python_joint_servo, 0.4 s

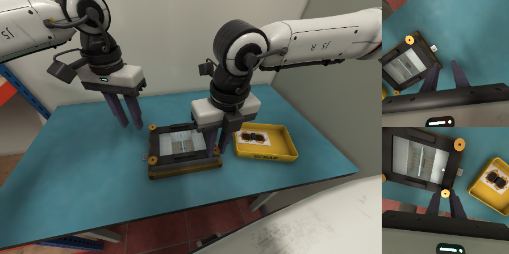R joints 111 49 -98 129 -74 87 -97, 331 -172 71, 0 0 -100, -7 -100 0, 23. L joints 102 13 -88 80 -79 96 -145, 480 26 105, 0 0 -100, 55 84 0, 36. Torso joints 236. Base. Camera 144 -29 405, 64 -24 -73, -36 -93 0
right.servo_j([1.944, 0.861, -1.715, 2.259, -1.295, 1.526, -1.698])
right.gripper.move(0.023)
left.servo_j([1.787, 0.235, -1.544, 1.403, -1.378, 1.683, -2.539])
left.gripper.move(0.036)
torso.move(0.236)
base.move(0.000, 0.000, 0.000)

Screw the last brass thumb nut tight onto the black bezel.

right.servo_j([2.005, 0.854, -1.781, 2.260, -1.278, 1.487, -0.900])
right.gripper.move(0.014)
left.servo_j([1.795, 0.438, -1.549, 1.529, -1.370, 1.698, -2.546])
left.gripper.move(0.080)
